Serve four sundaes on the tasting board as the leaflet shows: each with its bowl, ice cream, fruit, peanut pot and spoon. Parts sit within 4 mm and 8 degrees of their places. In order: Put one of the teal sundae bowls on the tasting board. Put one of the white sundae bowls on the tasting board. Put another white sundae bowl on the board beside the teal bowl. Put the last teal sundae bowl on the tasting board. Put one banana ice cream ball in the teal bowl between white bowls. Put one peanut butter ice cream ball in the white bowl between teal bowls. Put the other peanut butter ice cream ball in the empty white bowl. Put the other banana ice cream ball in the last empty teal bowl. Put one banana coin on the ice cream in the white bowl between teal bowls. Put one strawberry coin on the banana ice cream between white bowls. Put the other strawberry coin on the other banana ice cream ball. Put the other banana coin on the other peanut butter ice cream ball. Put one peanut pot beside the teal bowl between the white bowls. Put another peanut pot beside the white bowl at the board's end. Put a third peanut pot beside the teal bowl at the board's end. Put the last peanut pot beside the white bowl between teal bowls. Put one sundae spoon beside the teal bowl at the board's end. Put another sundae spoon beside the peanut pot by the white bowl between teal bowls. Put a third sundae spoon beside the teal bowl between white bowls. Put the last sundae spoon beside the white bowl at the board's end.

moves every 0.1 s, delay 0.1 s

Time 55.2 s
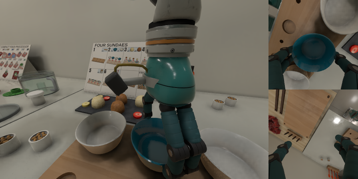C522 R635471235521597514406524477112t500435645i512564647m488563647e611431154 L515541287501600500476500597091t500558646i512449647m488449647e445460305 E516522

hold
L500500500t500494500i500504500m500504500
Lt500500499i500500501m500501500
Lt500502500i500499500m500499500
Lt500503500i500498500m500497500
Lt500504501i500496500m500496500
Lt500507500i500491500m500490500
Lt500505500i500490500m500490500
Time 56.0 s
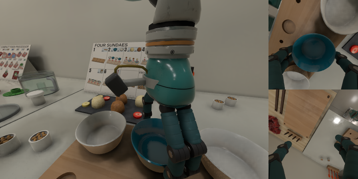C522 R635471235521597514406524477112t500435645i512564647m488563647e611431154 L515541287501600500476500597103t500564645i512443647m488444647e445460305 E516522

Lt500502500m500492500
hold
Lt500499500
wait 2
L500497500
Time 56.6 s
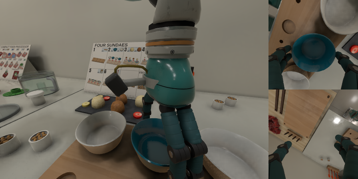C522 R635471235521597514406524477112t500435645i512564647m488563647e611431154 L515541287501600500476500597111t500565645i512436647m488436647e445460305 E516522

L500490500
L500482500
L500474500
L500476499
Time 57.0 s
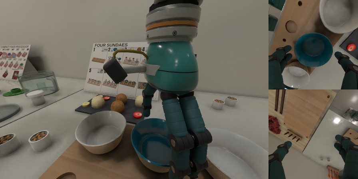C522 R635471235521597514406524477112t500435645i512564647m488563647e611431154 L515534287501600500476500597111t500565645i512436647m488436647e444456305 E516522

L500488500
L500498500
hold
hold
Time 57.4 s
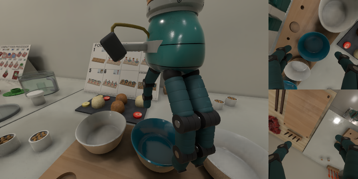C522 R635471235521597514406524477112t500435645i512564647m488563647e611431154 L515531287501600500476500597111t500565645i512436647m488436647e443454304 E516522

L487499515t500491500i500508500m500508500
L473498530t500487500i500511500m500511500
L466498536501500500500i500511500m500511500
L465498538t500493500i500511500m500511500
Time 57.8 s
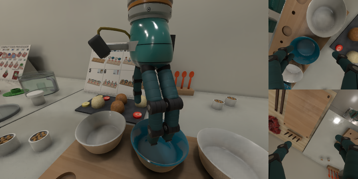C522 R635471235521597514406524477112t500435645i512564647m488563647e611431154 L505530298501600500476500597091t500554645i512446647m488446647e432455304 E516522

L465498539500500501500t500496500i500512500m500512500e466498494
L465498539t500496500i500512500m500512500e469498493
L466498538t500494500i500510500m500510500e471500492
L465498538t500492500i500505500m500505500
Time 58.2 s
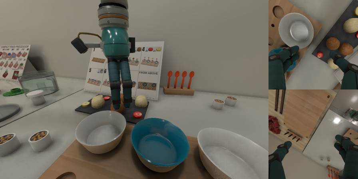C522 R635471235521597515406524477112t500435645i512564647m488563647e611431154 L491529313500600500476500597075t500550645i512457647m488457647e421454302 E516522

L465498538t500491500i500503500m500503500
L465501538t500502500
L466506539t500498500i500505499m500505499
L467511537i500501500m500501500
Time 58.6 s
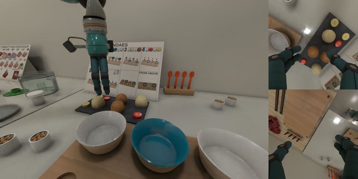C522 R635471235521597515406524477112t500435645i512564647m488563647e611431154 L476529330500600500476500597066t500545645i512461647m488461647e410456298 E516522

L475519527t500494500i500502500m500502500
L484524517t500497500i500498500m500499500
L493517509t500498500i500501500m500501500
L498505503t500498500i500499500m500499500
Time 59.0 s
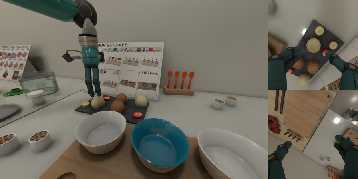C522 R635471235521597514406524477112t500435645i512564647m488563647e611431154 L466538340500600499476501597060t500541645i512463646m488463646e407462298 E516522

hold
L500500499501500500500t500499500
hold
hold
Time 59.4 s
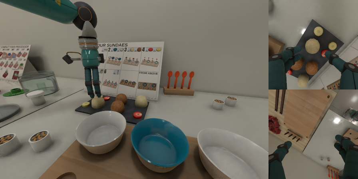C522 R635471235521597515406524477112t500435645i512564647m488563647e611431154 L466538340500600501476499597059t500539645i512463646m488463646e407462298 E516522

L500509499
L501517498
L501517498499500500500
L500512500
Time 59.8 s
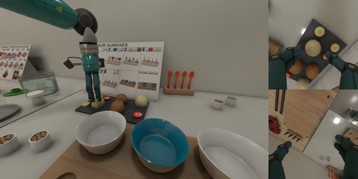C522 R635471235521597514406524477112t500435645i512564647m488563647e611431154 L466543340500600500476500597059t500539645i512463646m488463646e407464299 E516522

L500510500
L500509500e502500501
hold
L500501500
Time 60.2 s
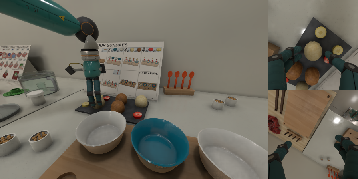C522 R635471235521597514406524477112t500435645i512564647m488563647e611431154 L466547340500600500476500597059t500539645i512463646m488463646e408465299 E516522

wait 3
Lt500496500i500504500m500504500
Lt500495500i500505500m500505500
Lt500495500i500505500m500505500
Lt500495500i500505500m500505500
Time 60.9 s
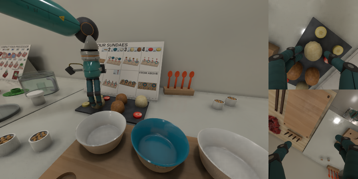C522 R635471235521597514406524477112t500435645i512564647m488563647e611431154 L466547340500600500476500597051t500535645i512466647m488466647e408465299 E516522

Lt500495500i500505500m500505500
Lt500495500i500505500m500505500
Lt500495500i500505500m500505500
Lt500495500i500505500m500505500
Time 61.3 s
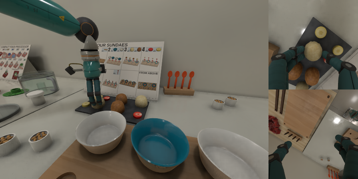C522 R635471235521597514406524477112t500435645i512564647m488563647e611431154 L466547340500600500476500597042t500530646i512471647m488471647e408465299 E516522

Lt500500499i500505500m500501500
Lt500499500i500501500
Lt500495499i500502499m500503499
Lt500491499i500504499m500506499
Lt500489497i500506498m500507498
L500499500
L500498500i500507498m500508498
L500492500t500491498
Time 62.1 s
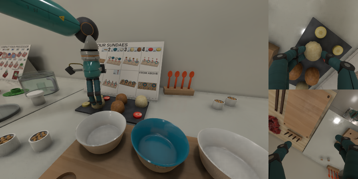C522 R635471235521597514406524477112t500435645i512564647m488563647e611431154 L466547340500600500476500597037t500528645i512474646m488472647e408465299 E516522

L500486500
L500479500
L500476500
L501483500
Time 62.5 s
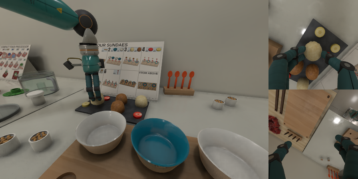C522 R635471235521597514406524477112t500435645i512564647m488563647e611431154 L466540340500600500476500597037t500528645i512474646m488473646e407461298 E516522

hold
hold
hold
L509488490
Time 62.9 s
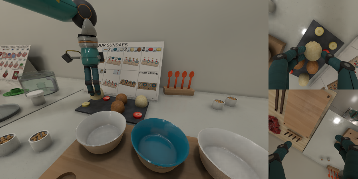C522 R635471235521597514406524477112t500435645i512564647m488563647e611431154 L466537340500600500476500597037t500528645i512474646m488473646e407460298 E516522

L519477479
L527478471
L531486467
L533491465
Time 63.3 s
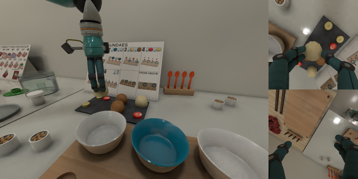C522 R635471235521597515406524477112t500435645i512564647m488563647e611431154 L475529330500600500476500597037t500528645i512474646m488473646e408457298 E516522

L533494464
L533496465
L533498464e526493507
L534498464499500500500
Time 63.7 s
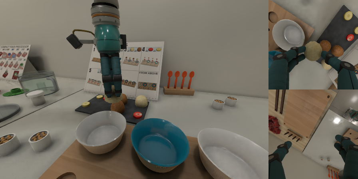C522 R635471235521597514406524477112t500435645i512564647m488563647e611431154 L492527312500600501476499597037t500528645i512474646m488473646e419453301 E516522

L533497464
L533497465
L533498465
L532503465
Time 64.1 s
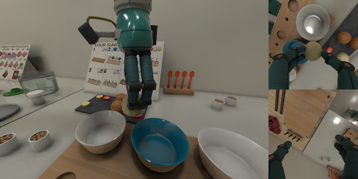C522 R635471235521597514406524477112t500435645i512564647m488563647e611431154 L505526299500600500476500597037t500528645i512474646m488473646e430451303 E516522

L529510469
L518521481
L506527493
L501519499
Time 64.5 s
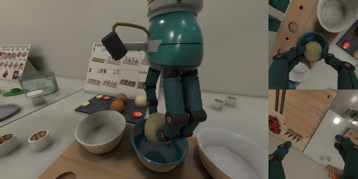C522 R635471235521597514406524477112t500435645i512564647m488563647e611431154 L515532288500600500476500597037t500528645i512474646m488473646e444454304 E516522

hold
L500500500500500500500
hold
hold
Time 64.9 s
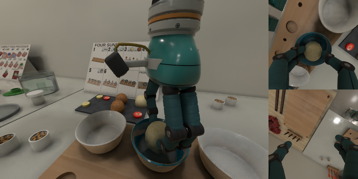C522 R635471235521597515406524477112t500435645i512564647m488563647e611431154 L515535288500600500476500597037t500528645i512474646m488473646e445457305 E516522

L500503500
L500506500
L500507500
L500508500
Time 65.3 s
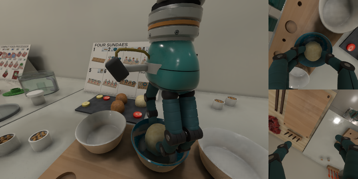C522 R635471235521597514406524477112t500435645i512564647m488563647e611431154 L515537288500600500476500597037t500528645i512474646m488473646e445458305 E516522

L500508500
L499507500
L499504500
hold
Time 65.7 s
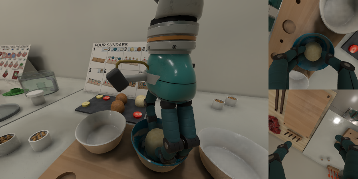C522 R635471235521597515406524477112t500435645i512564647m488563647e611431154 L515540288500600500476500597037t500528645i512474646m488473646e446459305 E516522

hold
L500501500t500495499i500503499m500504499
L500499500t500500501i500501500m500501500
L500494500t500502500i500498500m500498500
L500487500t500503500i500497500m500497500
L500478500t500503499i500496500m500496500e498484496
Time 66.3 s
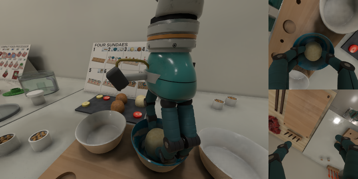C522 R635471235521597514406524477112t500435645i512564647m488563647e611431154 L515538288500600500476500597040t500530646i512473646m488472647e445458305 E516522

L500475500m500498500
L500483500m500499500
Li500498500
hold
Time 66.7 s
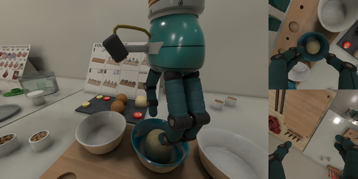C522 R635471235521597515406524477112t500435645i512564647m488563647e611431154 L515531288500600500476500597045t500532645i512470646m488469647e444454304 E516522

hold
L496499510500507500500t500504500i500495500m500495500
L491498521500515500500t500507500i500493500m500493500
L489499525500518500500
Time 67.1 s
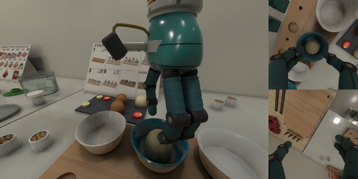C522 R635471235521597515406524477112t500435645i512564647m488563647e611431154 L513530291500600500483500599050t500534645i512467646m488467647e441454304 E516522

L489499525500518500500
L490499524501518500500
L490499524501517499500
L490499524500517500500
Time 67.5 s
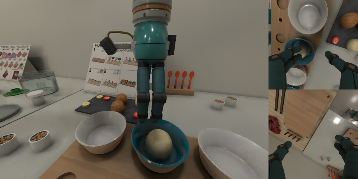C522 R635471235521597515406524477112t500435645i512564647m488563647e611431154 L509530301500600500511500599059t500539645i512462646m488463646e435456304 E516522

L490499524500518500500
L490499524501518500500
L489499524501518500500
L490499524500518500500
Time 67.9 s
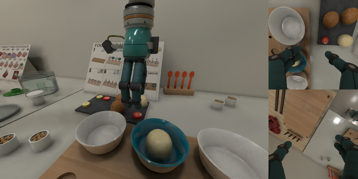C522 R635471235521597514406524477112t500435645i512564647m488563647e611431154 L504529312500600500537500593060t500539645i512462646m488462646e431457304 E516522

L490499524500518500500
L490499524501518500500
L490499523501517499500
L490499522500517499500
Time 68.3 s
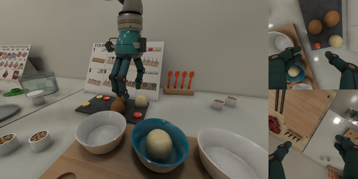C522 R635471235521597514406524477112t500435645i512564647m488563647e611431154 L499529323500600500561500579060t500539645i512462646m488462646e428459304 E516522

L491500521500518500500
L492501520501518500500
L492501519501518500500e499500500
L491501521501518500500
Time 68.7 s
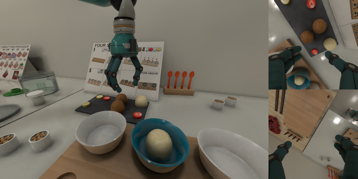C522 R635471235521597514406524477112t500435645i512564647m488563647e611431154 L495529332500600500580500560060t500539645i512462646m488462646e427460304 E516522

L490503523501517500500
L489509524500517500500
L490514524500517500500
L492519519501514500500
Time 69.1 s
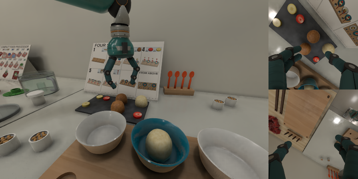C522 R635471235521597514406524477112t500435645i512564647m488563647e611431154 L491531342500600500593500537060t500539645i512462646m488462646e427464305 E516522

L495520512501511500500
L498513505
L500504501
hold
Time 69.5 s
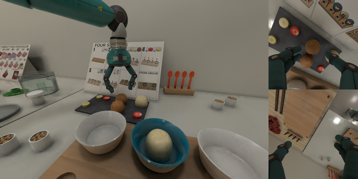C522 R635471235521597514406524477112t500435645i512564647m488563647e611431154 L489538347500600500597500524060t500539645i512462646m488462646e428467305 E516522

L500500500500500500500
hold
L500502500
L500509498
L499515497
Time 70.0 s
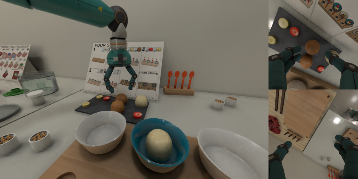C522 R635471235521597514406524477112t500435645i512564647m488563647e611431154 L489539347500600500597500524060t500539645i512462646m488462646e428468305 E516522

L499515498
L500512499
L501510500
L500509500
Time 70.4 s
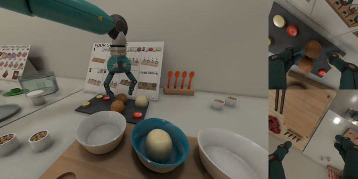C522 R635471235521597514406524477112t500435645i512564647m488563647e611431154 L489545346500600500597500524060t500539645i512462646m488462646e428471305 E516522

L500505500
hold
hold
Lt500496500i500504500m500504500
Lt500495500i500505500m500505500
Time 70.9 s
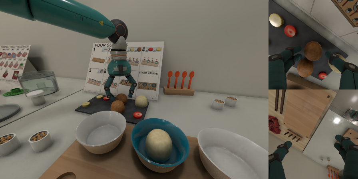C522 R635471235521597514406524477112t500435645i512564647m488563647e611431154 L489547346500600500597500524059t500539645i512462646m488463646e428472305 E516522

Lm500505500
Lt500495500i500505500m500505500
Lt500495500i500505500m500505500
Lt500495500i500505500m500505500
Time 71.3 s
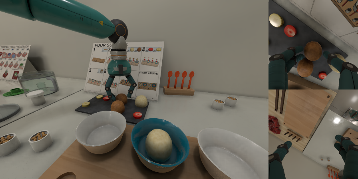C522 R635471235521597514406524477112t500435645i512564647m488563647e611431154 L489547346500600500597500524048t500533645i512468646m488468647e428472305 E516522

Lt500495500i500505500m500505500
Lt500495500i500505500m500505500
Lt500495500i500505500m500505500
Lt500499500i500501500m500501500
Lt500496499i500502499m500503499
Lt500493498i500505499m500505499
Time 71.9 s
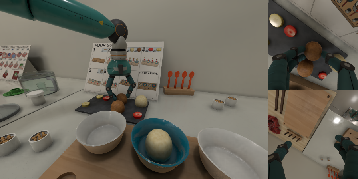C522 R635471235521597514406524477112t500435645i512564647m488563647e611431154 L489547346500600500597500524039t500529646i512472647m488473647e428472305 E516522

Lt500491497i500507498m500507498
hold
L500498500t500491498i500507499
L500492500
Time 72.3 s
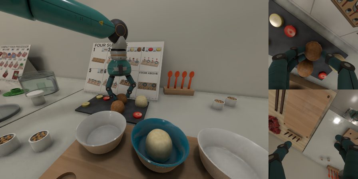C522 R635471235521597514406524477112t500435645i512564647m488563647e611431154 L489547346500600500597500524037t500527645i512473646m488474646e428472305 E516522

L500485500
L500479500
L500477500
L500484500
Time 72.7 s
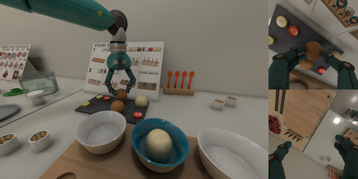C522 R635471235521597515406524477112t500435645i512564647m488563647e611431154 L489538346500600500597500524036t500527645i512473647m488474646e427467305 E516522

L499495500499501500500
hold
L500500500500500500500
hold
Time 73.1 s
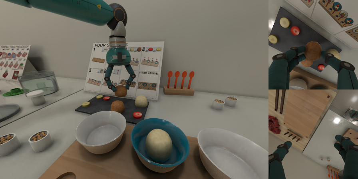C522 R635471235521597514406524477112t500435645i512564647m488563647e611431154 L489537346500600499597500524036t500527645i512473647m488474646e427467305 E516522

hold
L510488489
L520478476
L527478468
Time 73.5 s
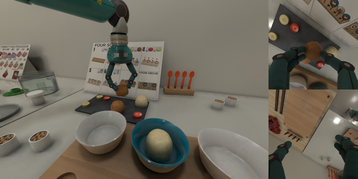C522 R635471235521597514406524477112t500435645i512564647m488563647e611431154 L493532341500600500597500524036t500527645i512473647m488474646e428464305 E516522

L530486463
L532491462e517490501
L532494461e520491501
L532496461e522495501
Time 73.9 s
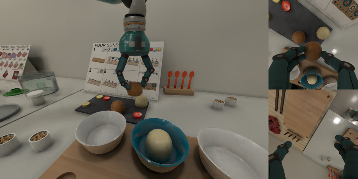C522 R635471235521597514406524477112t500435645i512564647m488563647e611431154 L507527324500600500597500524036t500527645i512473647m488474646e435460305 E516522

L533497461e525496500
L532498461499500500500
L532498461
L532498461
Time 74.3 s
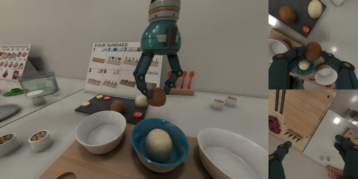C522 R635471235521597514406524477112t500435645i512564647m488563647e611431154 L519526309500600500597500524036t500527645i512473647m488474646e444458305 E516522

L532497461
L532497461
L532498462
L532502463
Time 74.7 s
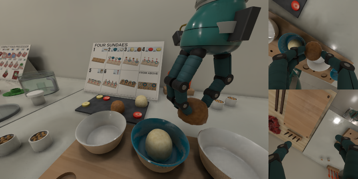C522 R635471235521597514406524477112t500435645i512564647m488563647e611431154 L534525292500600500597500524036t500527645i512473647m488474646e459457303 E516522

L529508465
L518520478
L507529492
L501520499
